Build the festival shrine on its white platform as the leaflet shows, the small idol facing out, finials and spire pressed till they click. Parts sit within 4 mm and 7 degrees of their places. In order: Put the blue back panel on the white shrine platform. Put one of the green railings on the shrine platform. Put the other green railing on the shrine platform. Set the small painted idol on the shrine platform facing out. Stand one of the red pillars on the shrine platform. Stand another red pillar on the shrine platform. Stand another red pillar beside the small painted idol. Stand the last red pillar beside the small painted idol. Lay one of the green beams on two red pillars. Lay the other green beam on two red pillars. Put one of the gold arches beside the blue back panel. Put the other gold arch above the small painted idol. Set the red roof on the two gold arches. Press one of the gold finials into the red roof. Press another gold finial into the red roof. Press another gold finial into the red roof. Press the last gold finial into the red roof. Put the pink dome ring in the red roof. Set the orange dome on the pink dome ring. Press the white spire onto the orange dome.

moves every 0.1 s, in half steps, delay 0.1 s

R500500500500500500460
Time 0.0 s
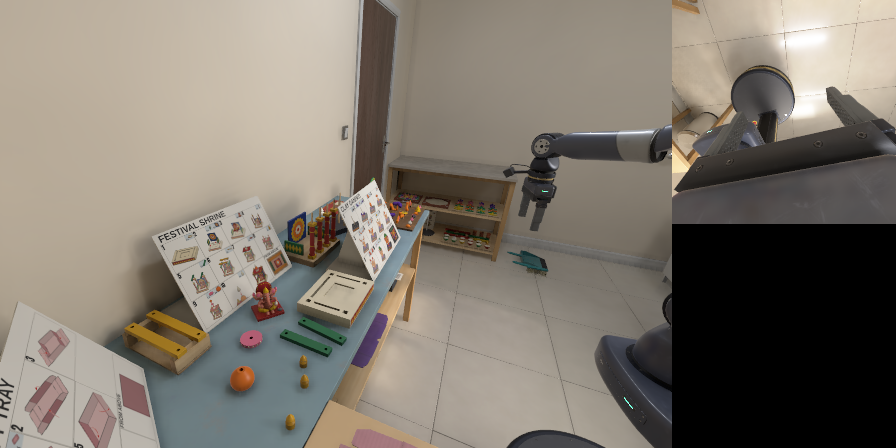C523 R651589477501600499523500597110e690510405

R493496500500496500460
R482490498500488500460
R466486498500478500460
R454484498500472500460
R447486498500468500460
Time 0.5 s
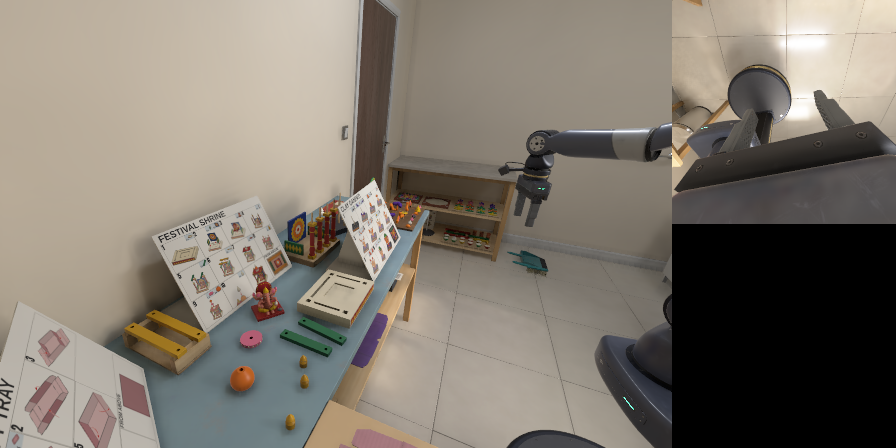C523 R645587477501600499512500599075e688510406

R446488497500468500460
R454490498500472500460
R465494499501478503460
R479498499499488502467
R491498499500494500500
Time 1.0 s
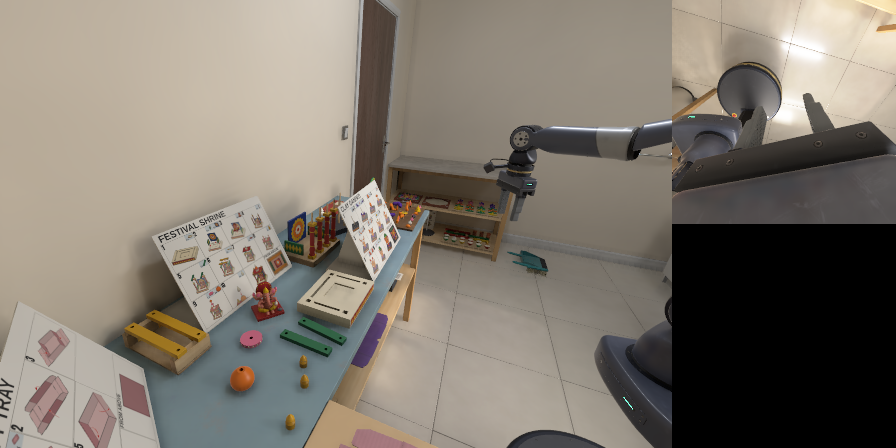C523 R633584477500600500486500599048e683512410

hold
hold
hold
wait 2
B504500499
B512499498
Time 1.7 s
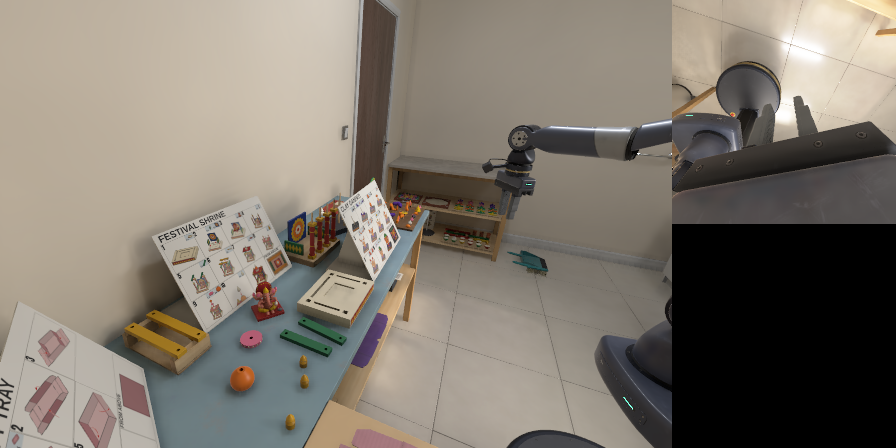C523 R632584477501600500485500599028e682512410

B520499496
R497502501 B527499495
B534499494
B540498492
B547497491
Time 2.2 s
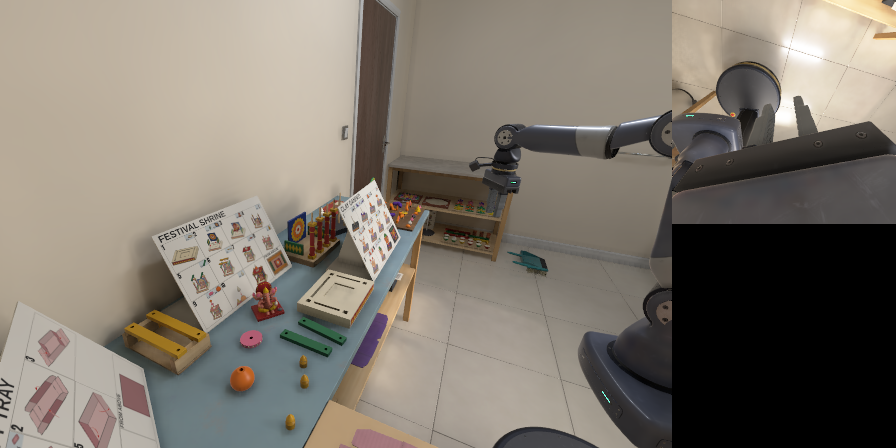C523 R623584481500600500486500599028e671512414

B552497490
B558497489
B562497488
B565497488
B567497487
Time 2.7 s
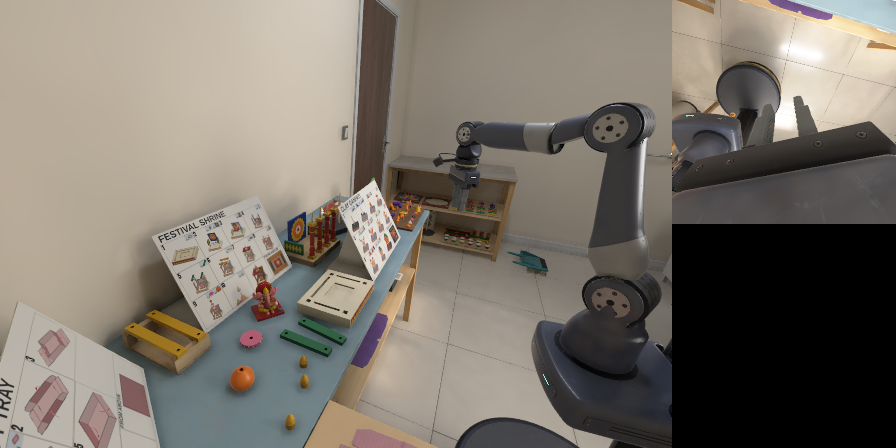C523 R598584494501600500490500600028e644512424

B569496487
B570496487
B570496487
B568496487
B568497487
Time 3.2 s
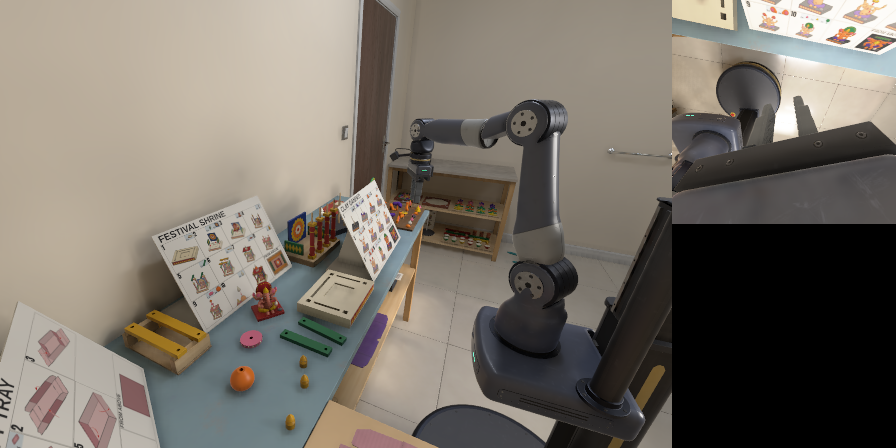C523 R570584509501600500495500600028e610512439

B565497488
B561497489
B556497489
B552497490
B547497491
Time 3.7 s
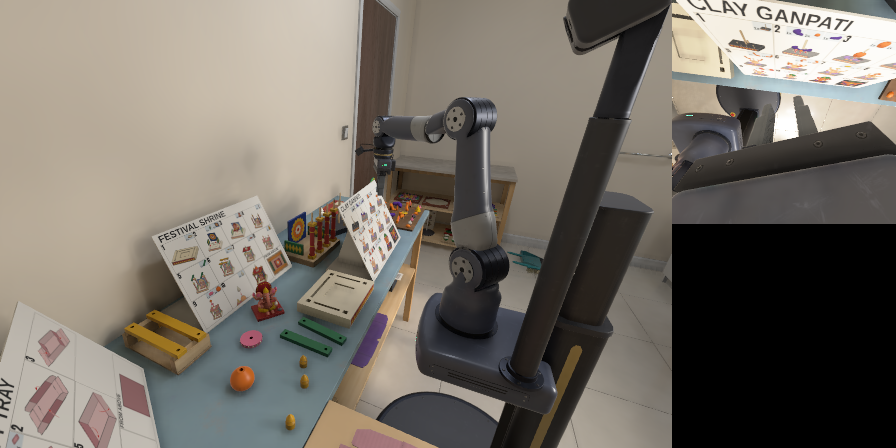C523 R539584527501600500500500600028e579512454

B541498492
B534499493
B526499495
B519499497
B512499498
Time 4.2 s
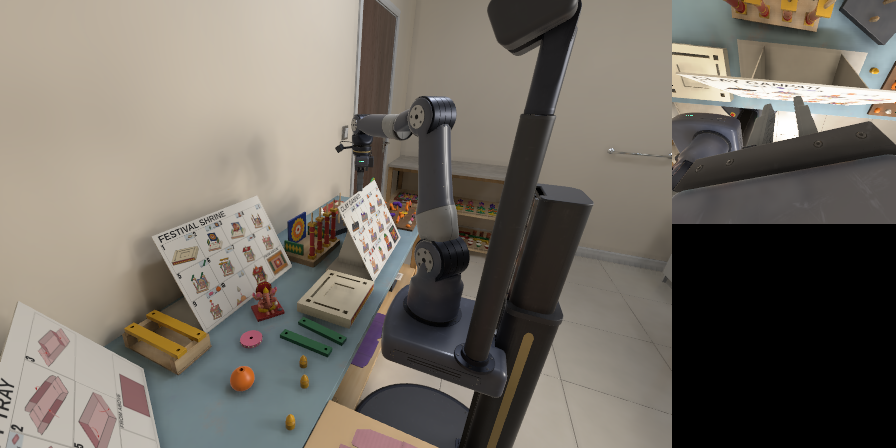C523 R523585538501600500503500600028e561512463

hold
hold
hold
hold
R497500501500498500500
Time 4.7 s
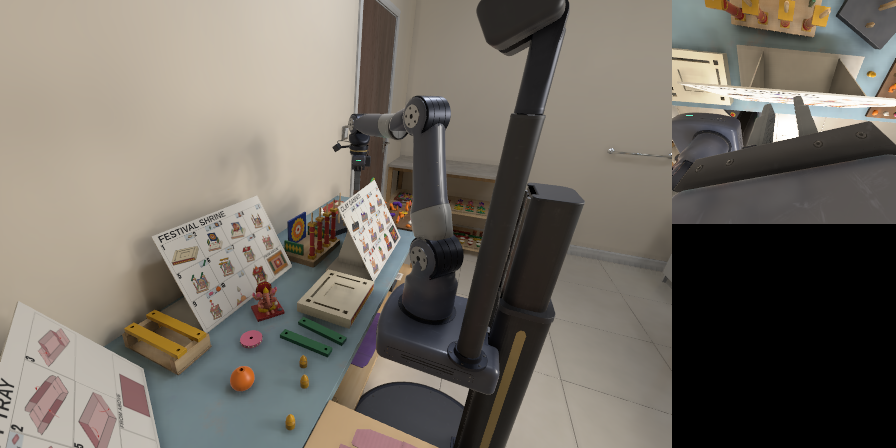C523 R521584540501600500503500600028e558512465

R483502504500492500500
R467508508500484500500
R448512512500476500500
R436514517500470500500
R430518518500466500500
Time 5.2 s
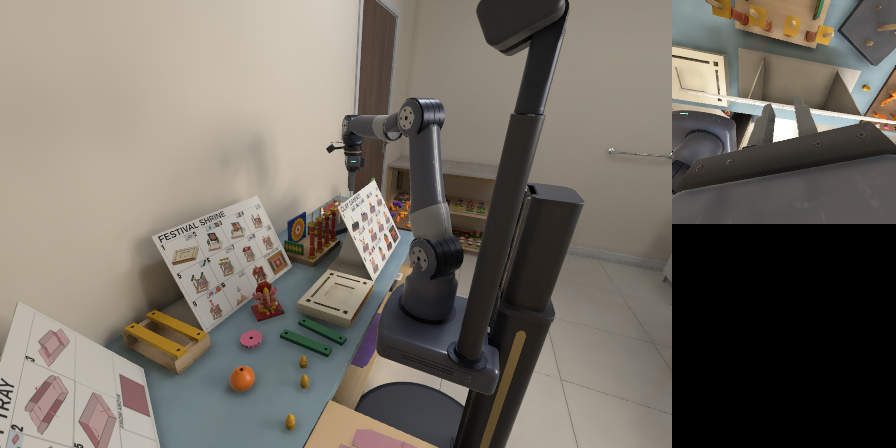C523 R514586542501600500492500600028e554514469

R429520519502466501500
R430520518502466501500
R430524518499466502500
R430528518499466502500
R434530515502466501500
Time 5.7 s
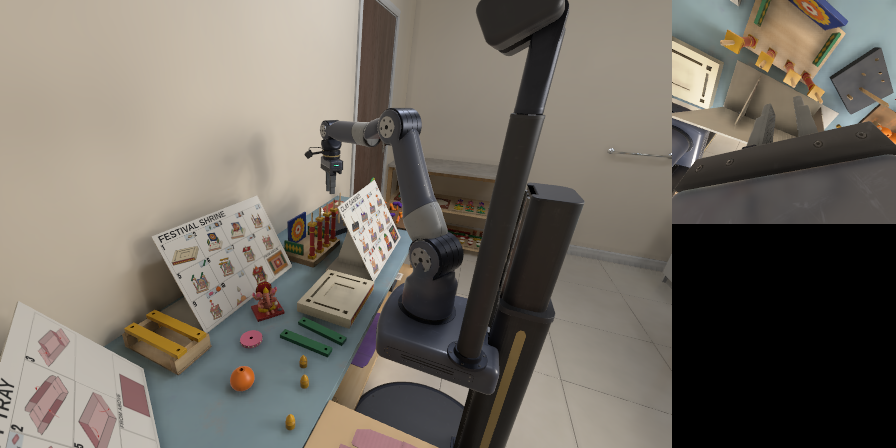C523 R494592547501600499460501592028e542521479

R437532515502466501500
R436534517502466501500
R436538517500464500500
R439540514499466502500
R438542516501466503500
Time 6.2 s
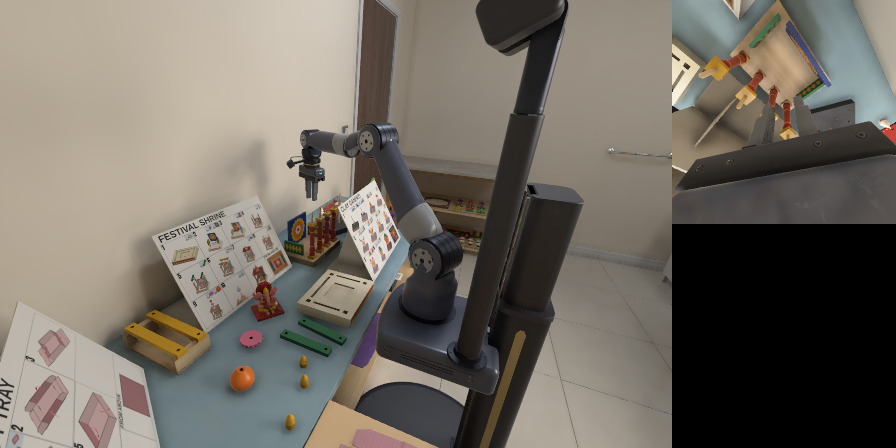C523 R476601552501600500432501573028e530532488

R441542515502466501500
R452546513502466501500
R464550508500470500500
R482550506500480500500
R494544501501490503500
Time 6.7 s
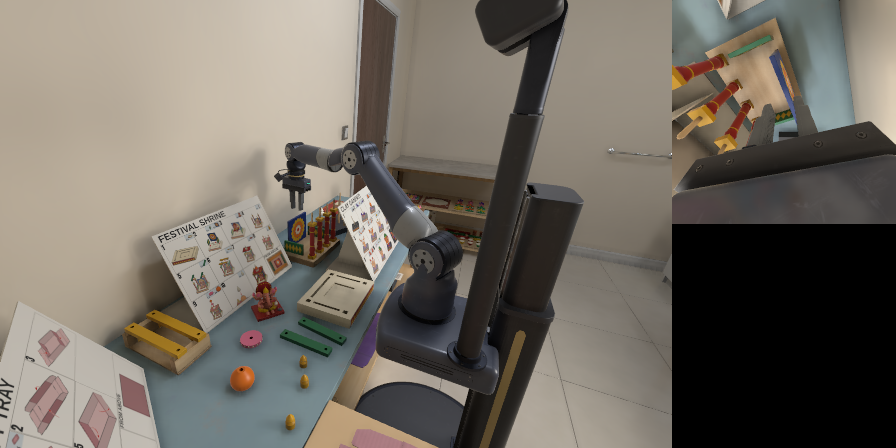C523 R461615556501600500412501548028e519547494

R501524498501496503500
hold
hold
hold
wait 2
R504498498
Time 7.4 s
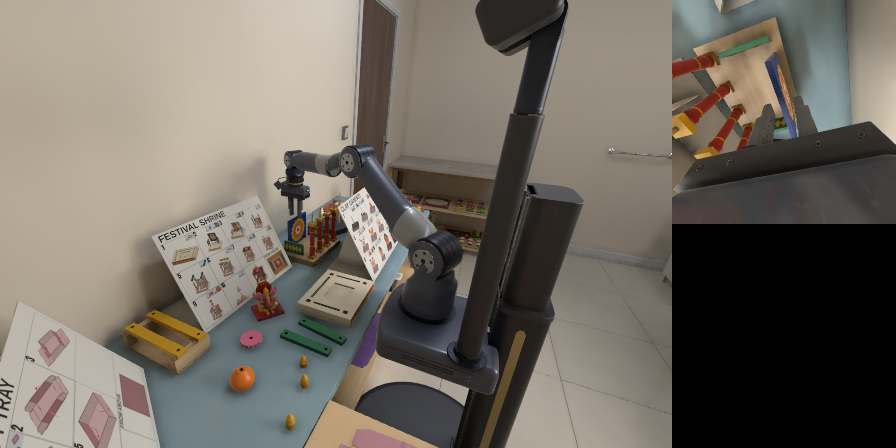C523 R460621556500600500410500544028e518548495

hold
R503496499
hold
hold
R507514504
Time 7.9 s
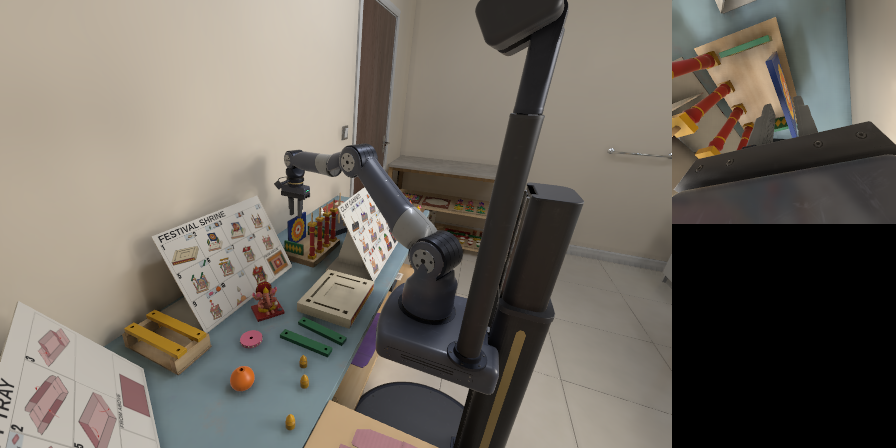C523 R461621556500600500410500544028e518548495

R508530510502502501500
R506534509
R503526502
R503520499
R503516499
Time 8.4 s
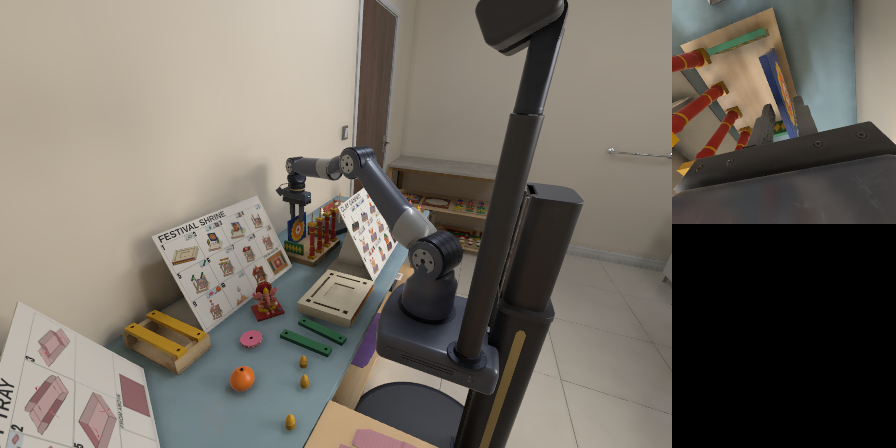C523 R462628557500600500411500545028e518549496

hold
R501502498
R501498498500500500472
hold
hold
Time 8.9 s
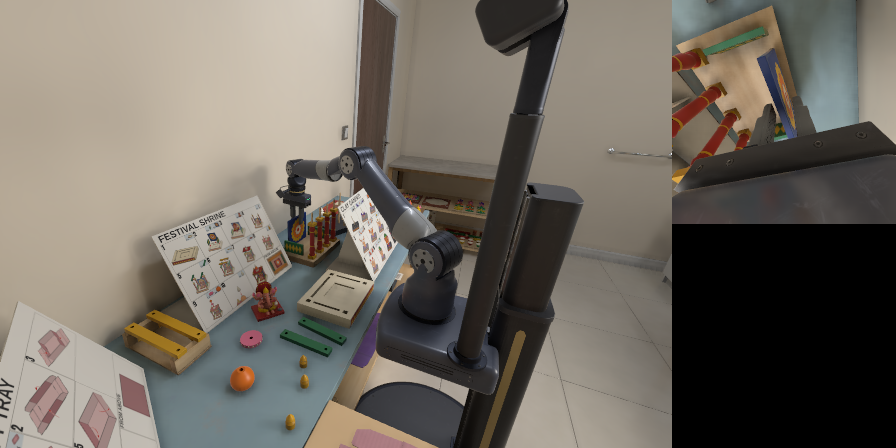C523 R462630557500600500411499545021e518550496

hold
hold
hold
R501496498
R501480498
R504458498
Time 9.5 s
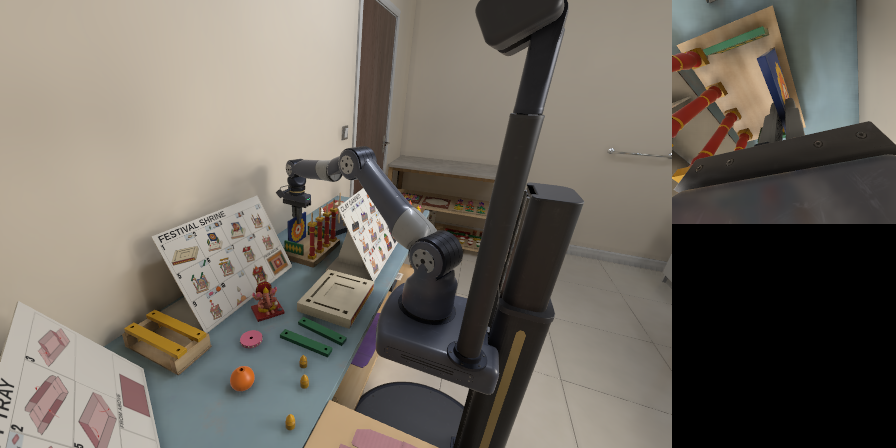C523 R462630557500600500411500545007e518550496

R512438489
R522428476
R528428451500498500500
R528436428
R511456410
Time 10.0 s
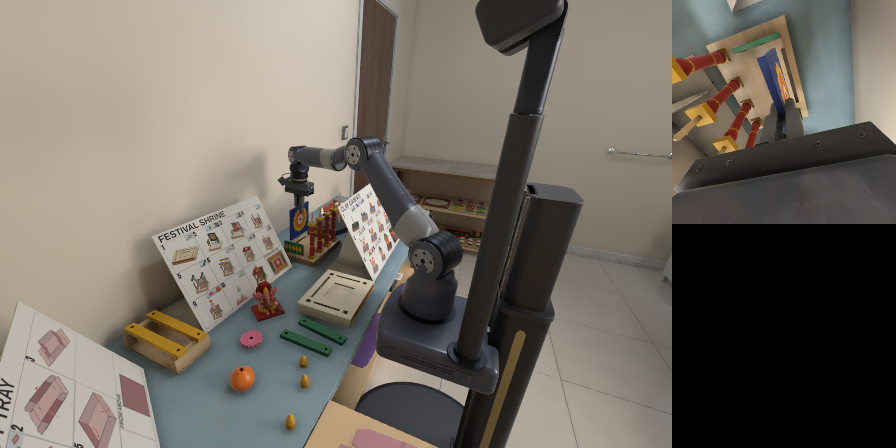C523 R465614552499600501410499544007e523539490

R491476400
R478486395
R478486395
R481488394
R485490394497498501500
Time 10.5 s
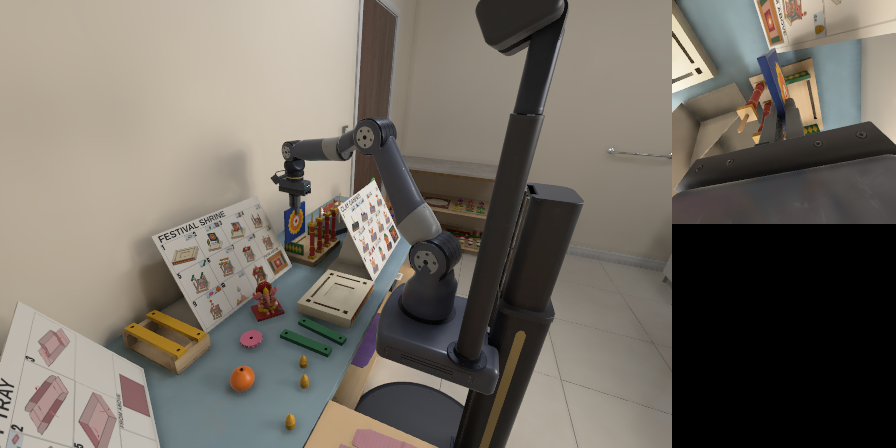C523 R463607525500600501410499544007e528526474

R499492396
R516496399500498500500
R544500410500498500500
R569506427
R586512450
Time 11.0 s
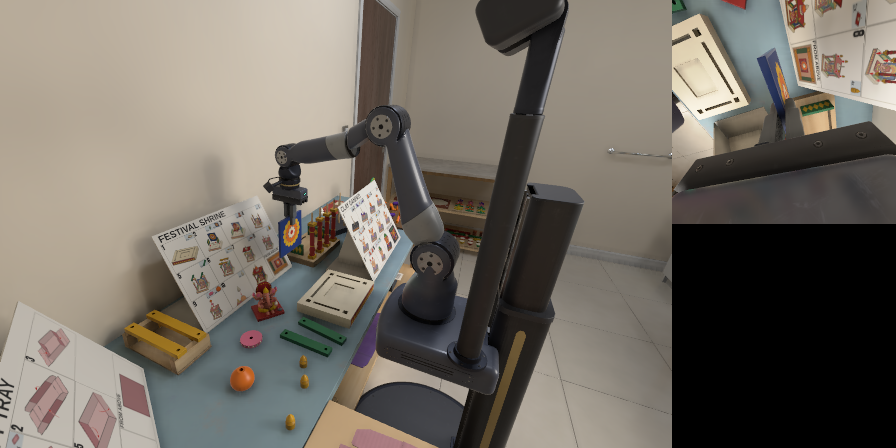C523 R465606497500600501409499542007e535517459

R592516470498498499500
R582514485
R560510495
R532504498
R512500500
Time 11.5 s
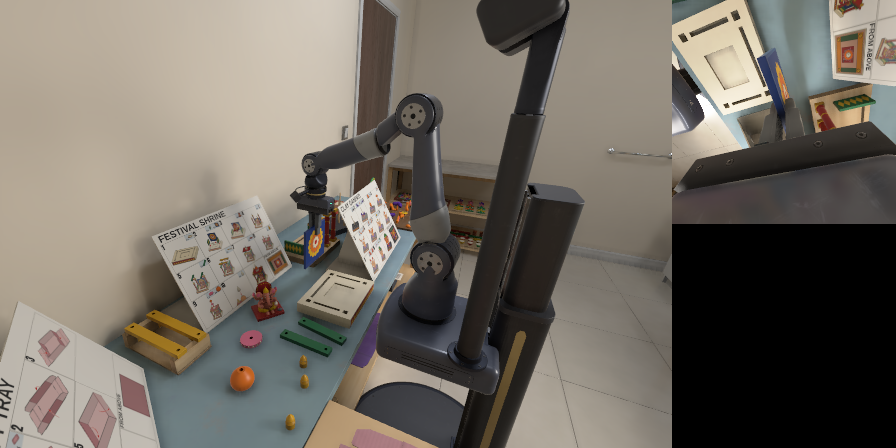C523 R486610489499600500409499542007e551510452

hold
hold
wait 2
R499500502
hold
hold
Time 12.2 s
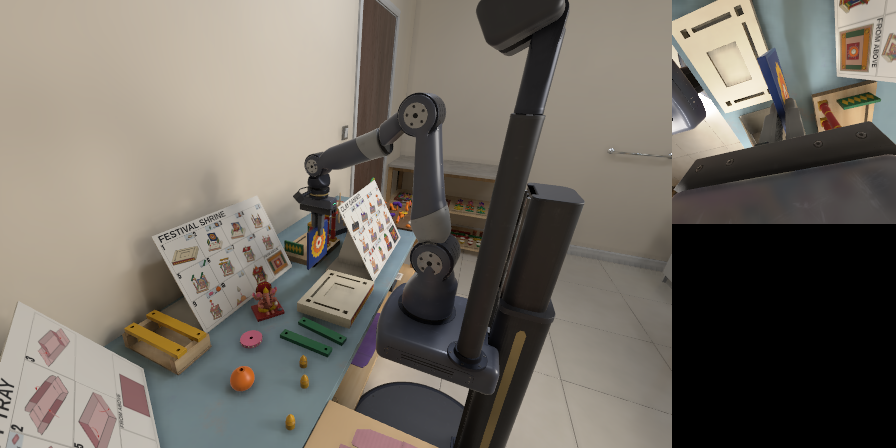C523 R488610489500600500409500542007e552510451

R502498501
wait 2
B503500499
B511501498
B517502498
B514501498
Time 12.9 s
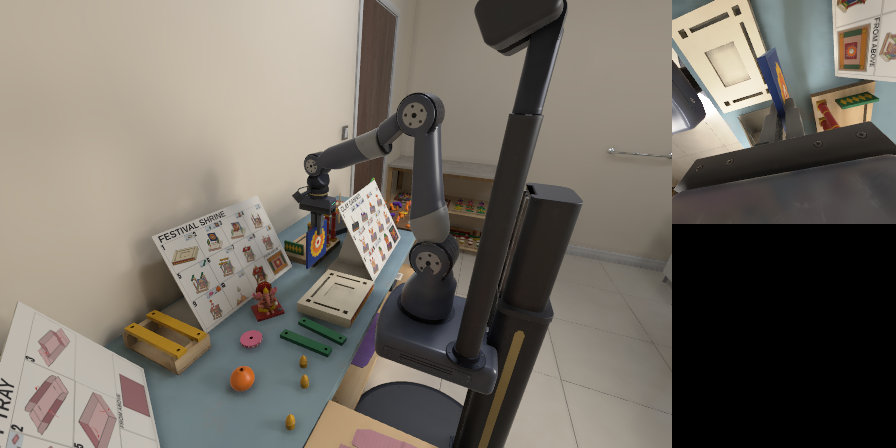C523 R486610490500600500409500542007e550510452

hold
hold
B495500501
B490499502
hold
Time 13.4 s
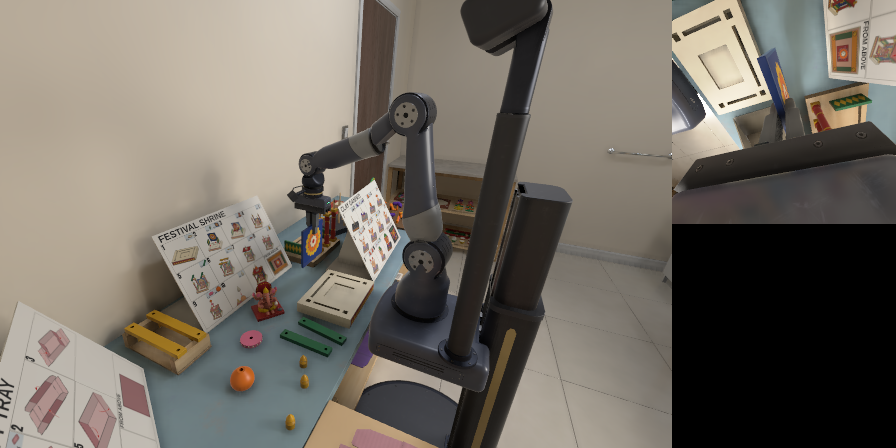C523 R483610491500600500409500542007e547510453

hold
hold
hold
hold
hold
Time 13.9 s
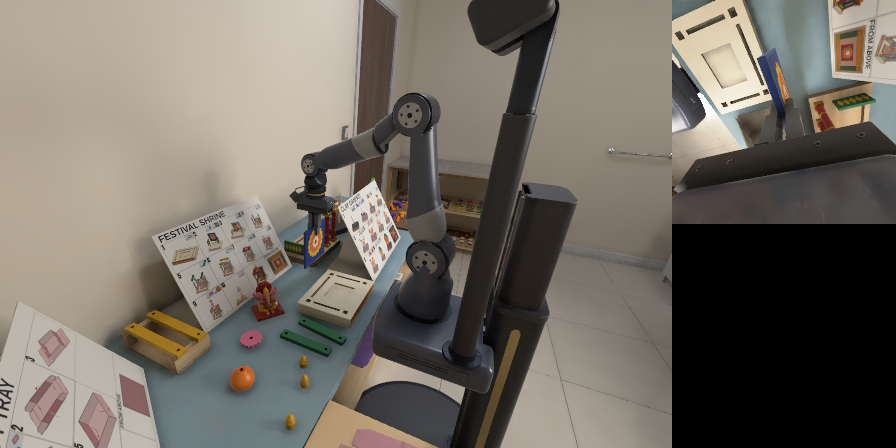C523 R485610491500600500409500542007e549510452

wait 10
B498500500
B495500501
B494499501
hold
R503498492 B502501500
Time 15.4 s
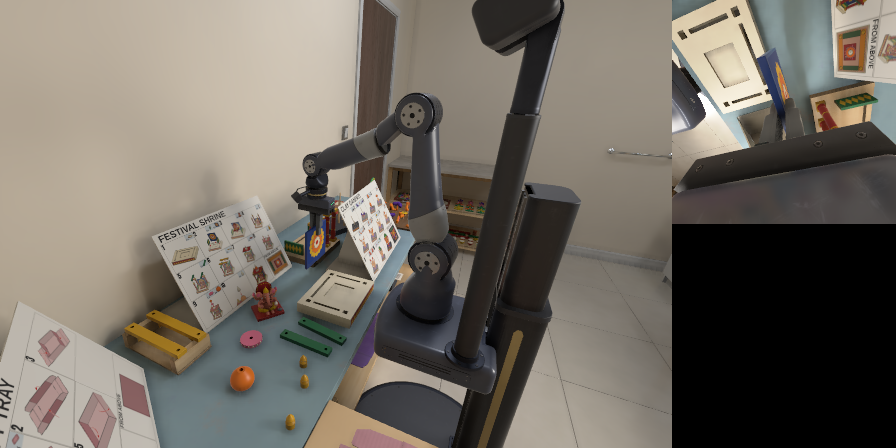C523 R487610490500600500409500542007e551510452

R507498474
R512500451
R520504430
R521516424
R520532430
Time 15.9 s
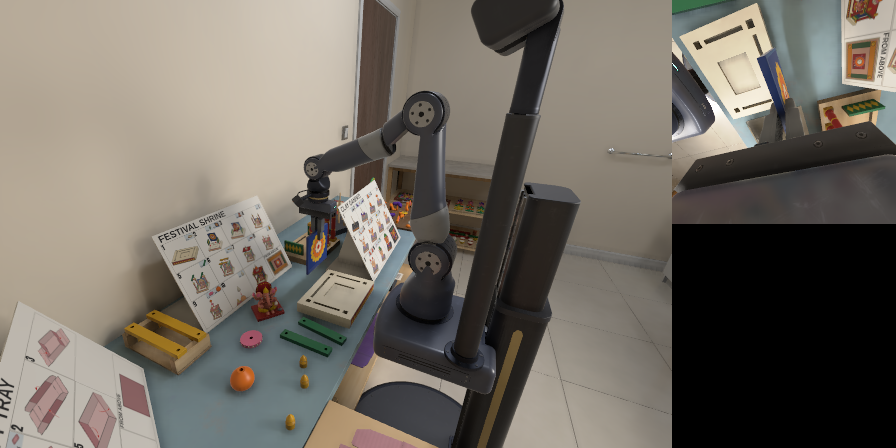C523 R488610480500600500409500542007e555509448

R513542449
R506544475
R503536495
R501518503
hold
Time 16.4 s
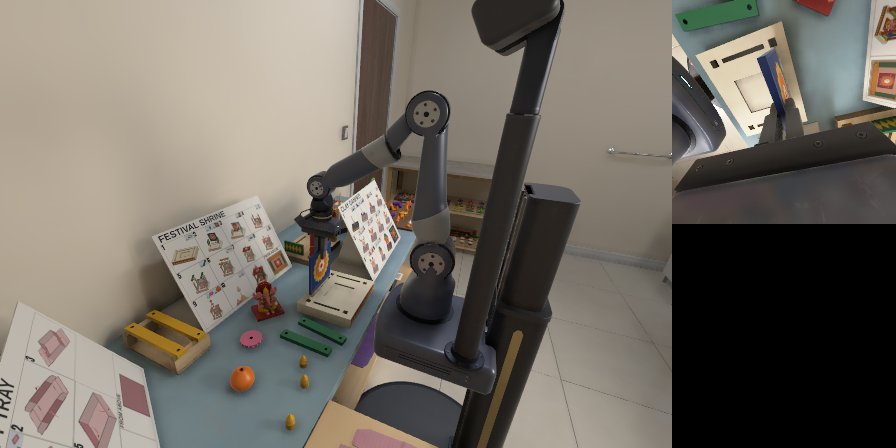C523 R491621468500600500409500542007e554509446

R502498501
hold
R502498504500498500500
R504496512
R505498515499498497500
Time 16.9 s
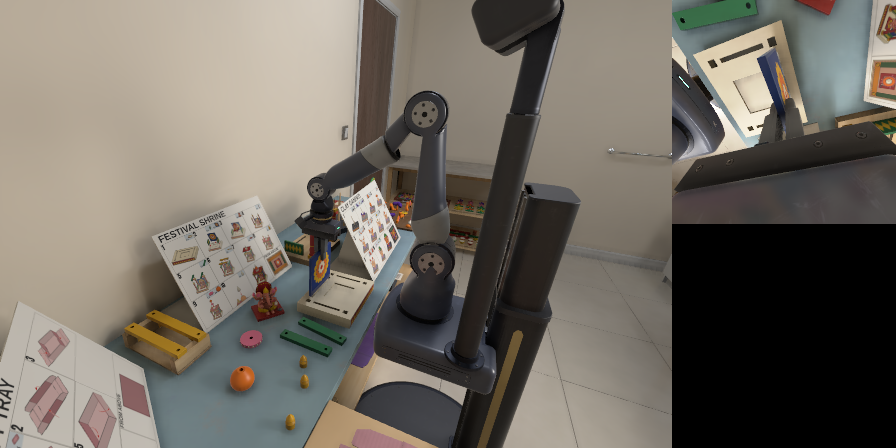C523 R491621469500600500409500541007e553509446

R504506509
R502512504
R502514501
R500516500
R500516500
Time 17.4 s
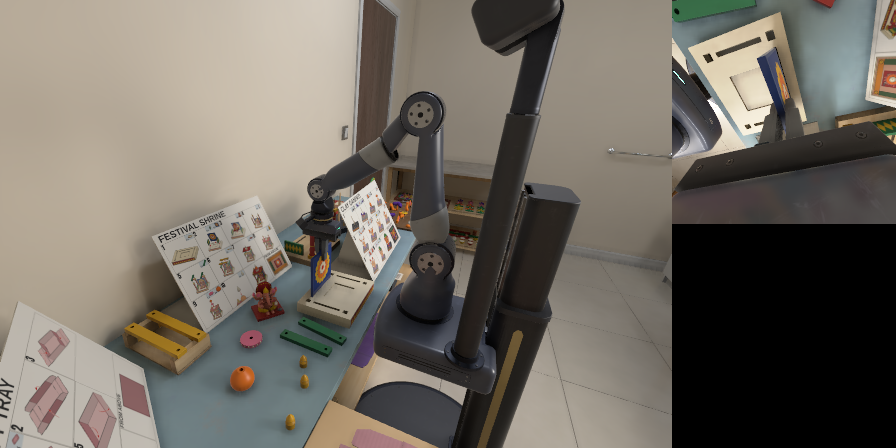C523 R492623471501600500408501540007e551510448

R502514501
hold
hold
hold
R503498499500500500516
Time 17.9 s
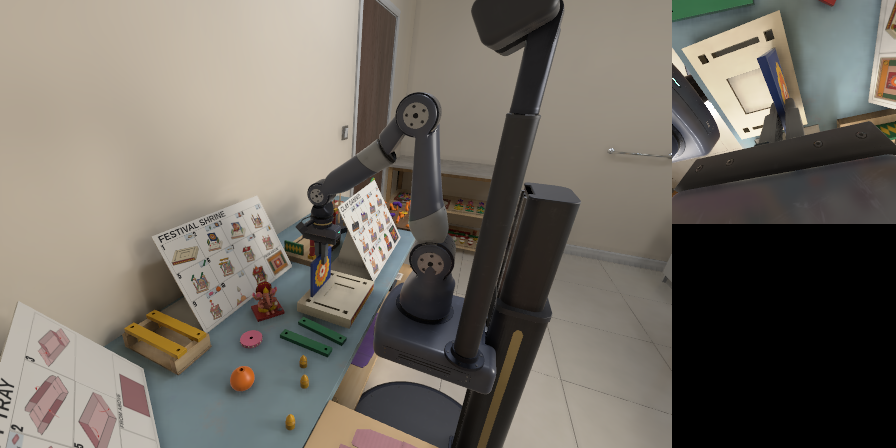C523 R492626471501600500409501540007e549510448

hold
hold
hold
R500488500
R500466500500504500500
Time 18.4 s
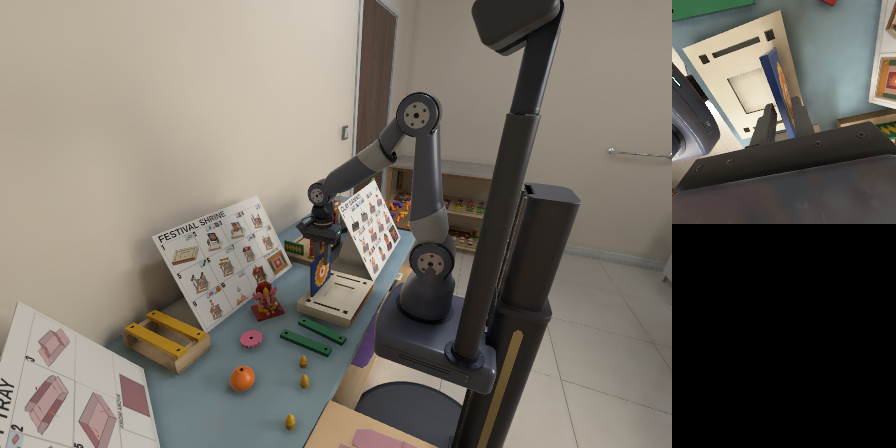C523 R492626471501600500409501540023e550510448

R498448515500512500500
R489444545501524498500
R482448571501534498503
R475456586501536498500
R474458592502536497500
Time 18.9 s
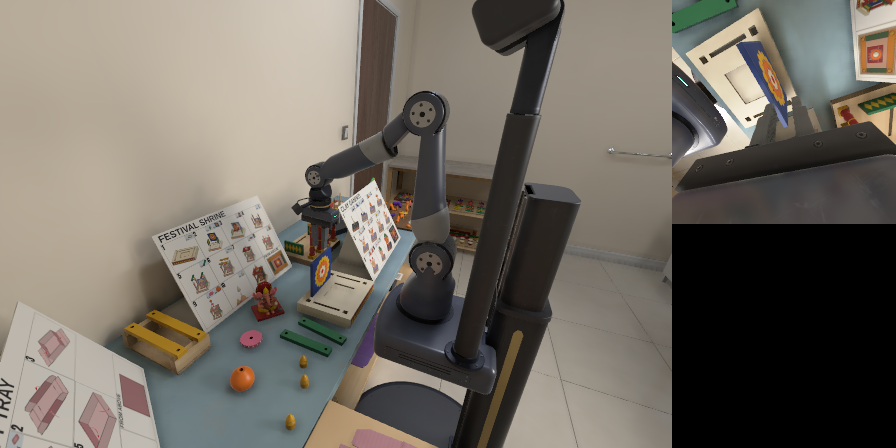C523 R490614480501600500417501556026e553509448

R473458596502536497500
R474458595504536498500
R474458595504538498500
R474462595503538499500
R478470592503536499500
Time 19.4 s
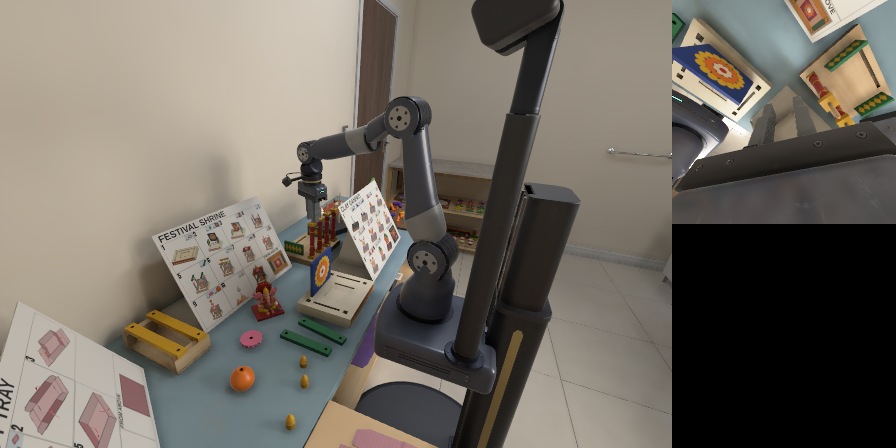C523 R483603503504600501438502579026e544513459

R484480591504536498500
R487492589504536498500
R493504587501536498500
R497516585501536498500
R500528583501536498500
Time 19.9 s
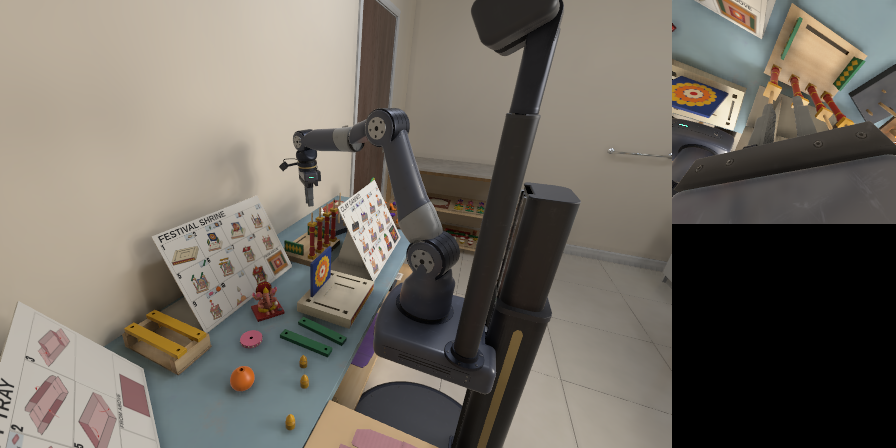C523 R477598531507600501473501596026e534521473

R505540579501536498500
R511552577501536498500
R515562575501536498500
R517568574502536497500
R518570573502536497500
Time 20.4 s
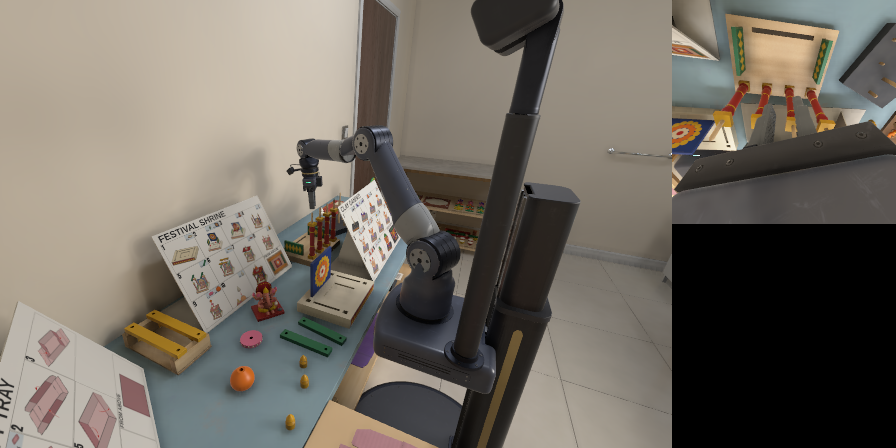C523 R479611553509600498508501600026e527535490

R517574572499538497500
R517576564499536497500
R512572545501530498500
R508564521502520501500
R502544504502508501500
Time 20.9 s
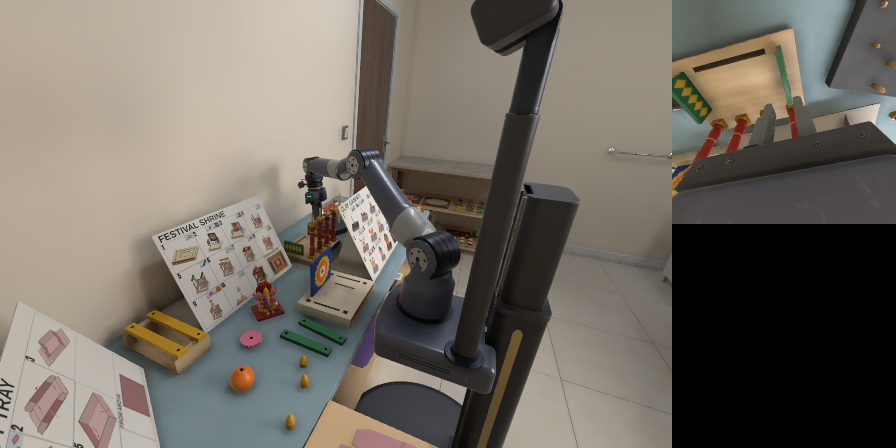C523 R483632571511599494541501591026e523554506

R501522498
hold
hold
hold
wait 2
R502496497
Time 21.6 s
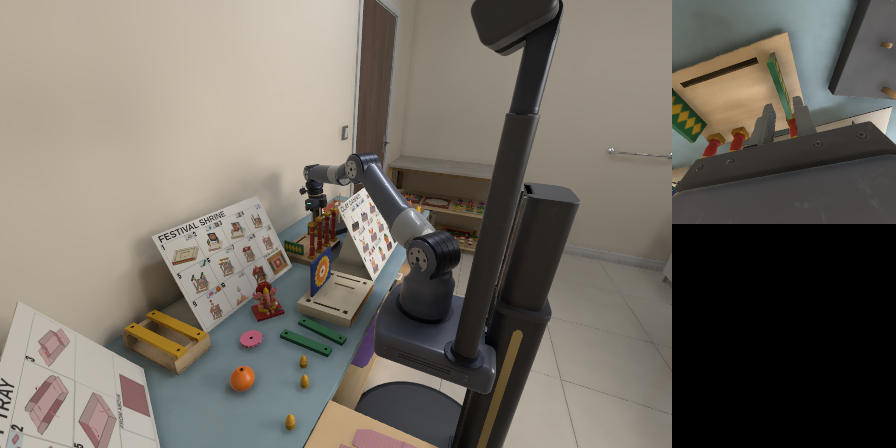C523 R484638571511599495544500590026e523556507

hold
hold
hold
R502514501
R501528503
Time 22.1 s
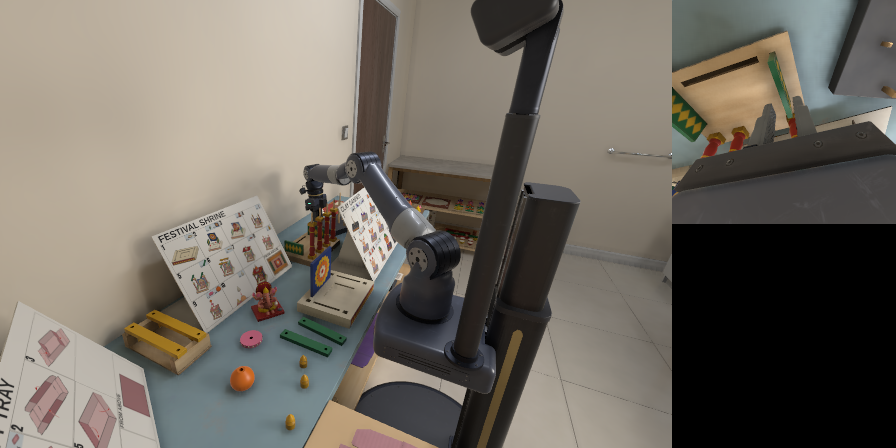C523 R484638571511599495544500590026e523556507

R501530503
R501524498
R501518498
R501514498
hold
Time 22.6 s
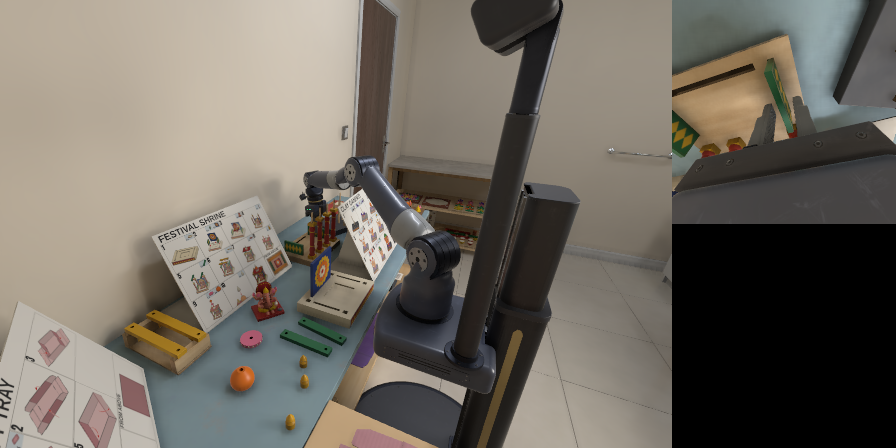C523 R483645572511599495544500590026e522559508

hold
R503498499501500498473
hold
hold
hold
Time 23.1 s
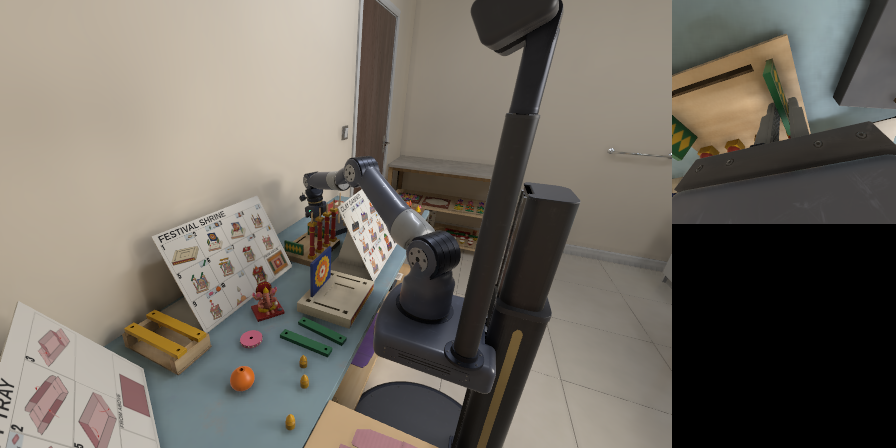C523 R484646572512599495544499590011e522560508

hold
hold
R501496498
R501480498
R501458498
R501434498
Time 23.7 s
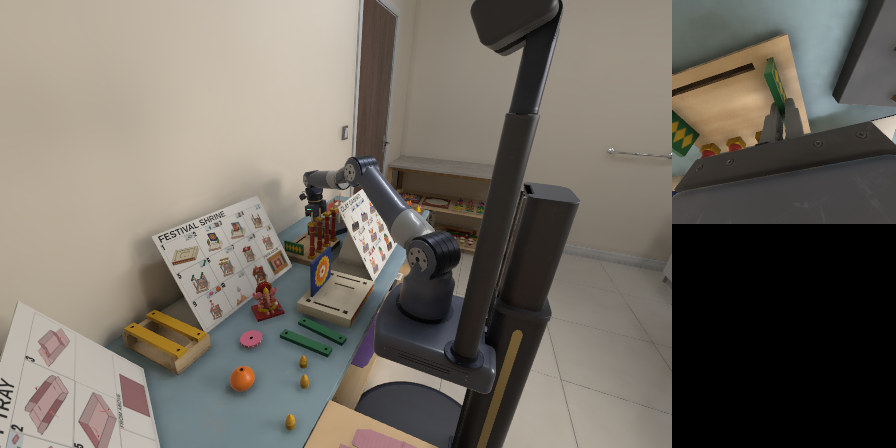C523 R484643572512599495544500590007e522559508

R501420498
R501406498
R503398499
R504394498
R504398493
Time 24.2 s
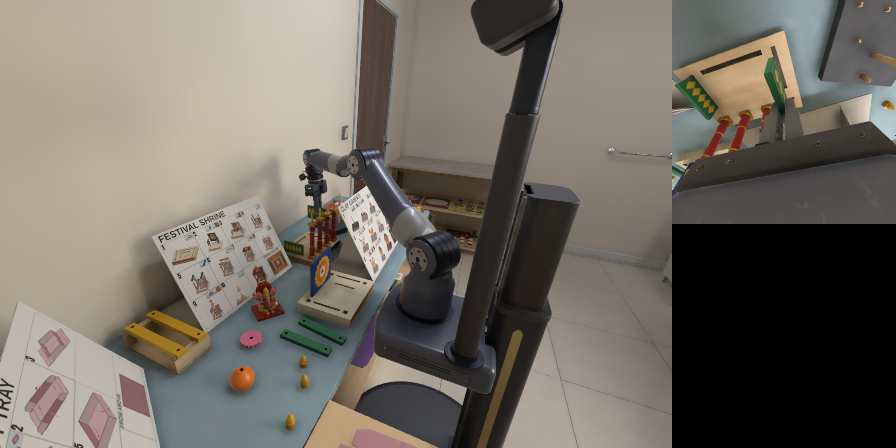C523 R484619572511599495544499590007e524552505

R513400480500498500500
R525408464
R534420446
R536430431
R536440419
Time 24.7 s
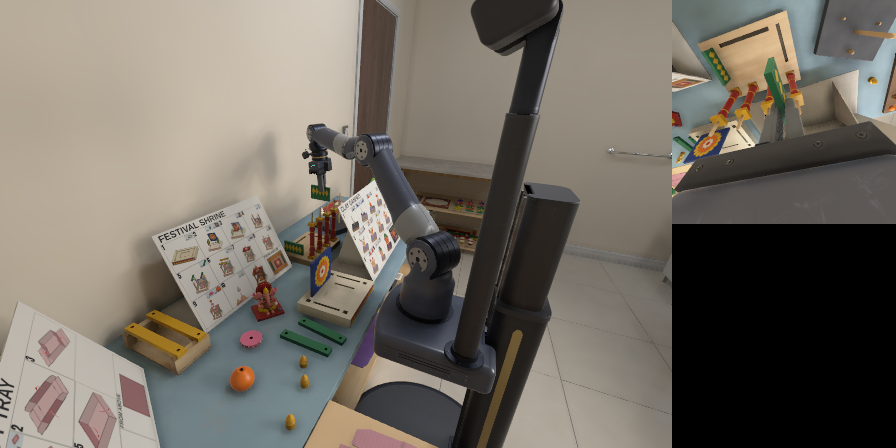C523 R489594563511599495543499590007e529539497

R535446413
R533448412
R532450411
R533456410497498501500
R534462408
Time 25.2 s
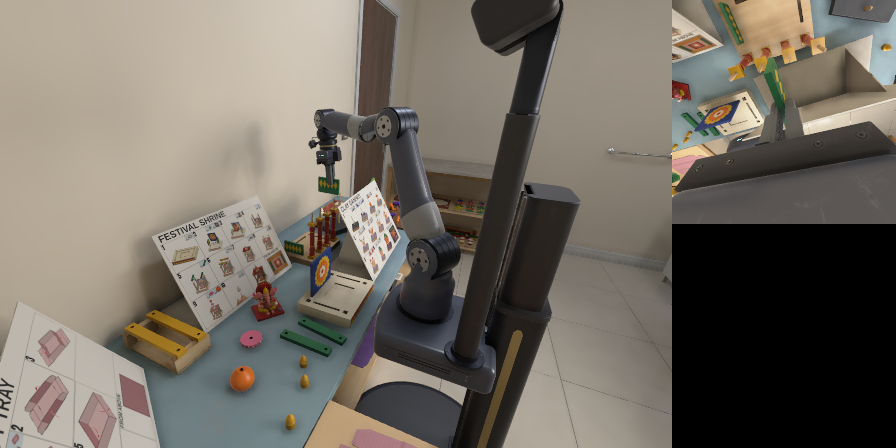C523 R498580539511599496543499590007e542519476

R535472406
R534482403
R535496402
R534508403
R536520404
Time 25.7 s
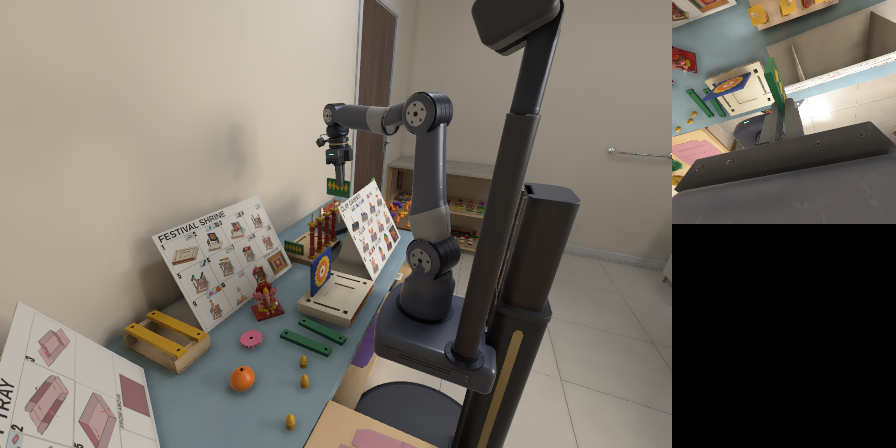C523 R507576513511599495542500591007e556510455

R534530408500498500500
R529544415
R527556423
R523572437
R518584452
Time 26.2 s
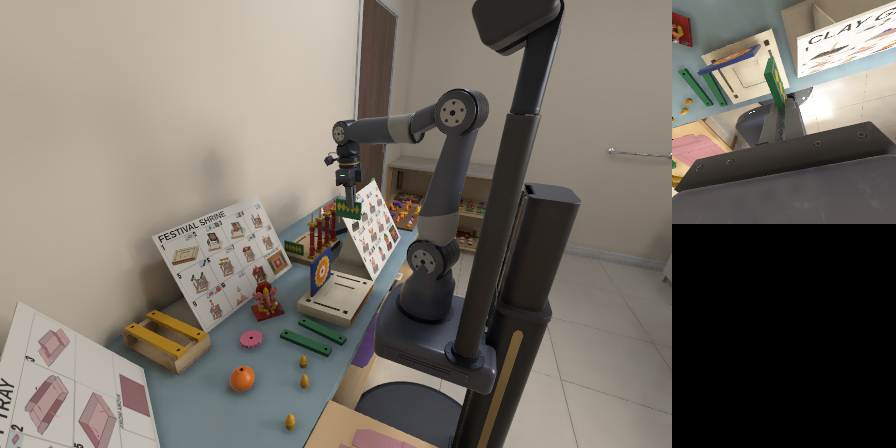C523 R515588489511599496541499591007e571508439

R512592470
R506598483
R501602494
R500602500499498502500
R499600502
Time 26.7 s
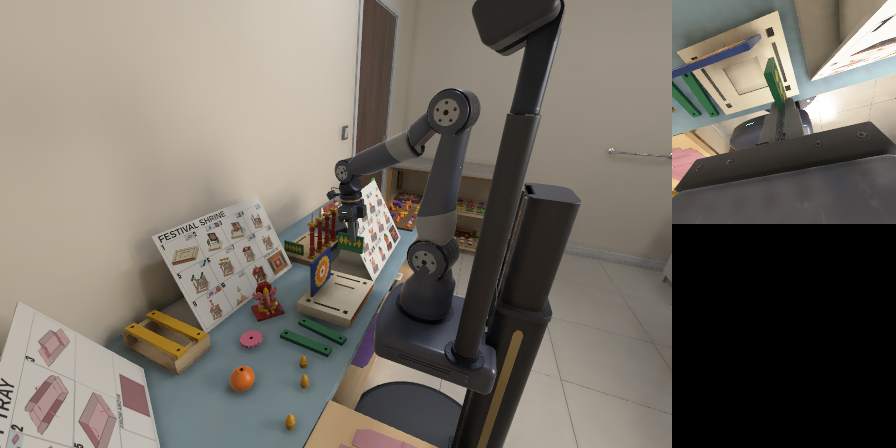C523 R518612482512599495541500591007e567508442

R499596502
R500578500
R500556500
R502530501
hold
